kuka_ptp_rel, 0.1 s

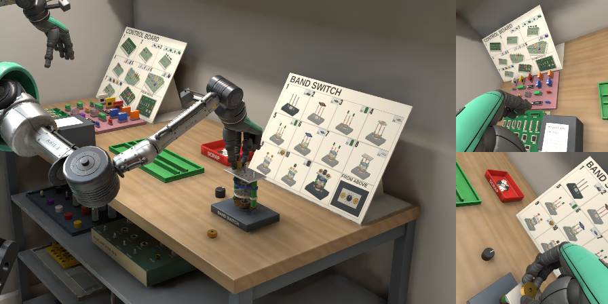R joints -42 56 83 92 85 -84 -26, 282 -673 973, -2 1 -100, 99 -12 -2, 13, tips 14 34 123, 24 61 125, 6 63 124, -10 40 63, -21 39 57. L joints 121 13 -81 90 -105 96 -105, 506 -67 1127, 0 0 -100, -100 0 0, 96, tips 15 12 123, 21 -106 124, 4 -106 125, -13 -107 122, -28 -104 102. Torso joints 210. Base. Camera -1091 -1107 1525, 89 30 -34, 32 -95 1

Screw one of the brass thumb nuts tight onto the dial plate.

R: PTP_REL {A1 -1.14, A2 -0.49, A3 -0.45, A4 4.17, A5 -7.58, A6 -0.33, A7 14.49}
R: GRIP(0.0)
L: PTP_REL {A1 0.01, A2 0.03, A3 0.01, A4 0.06, A5 0.00, A6 0.01, A7 0.03}
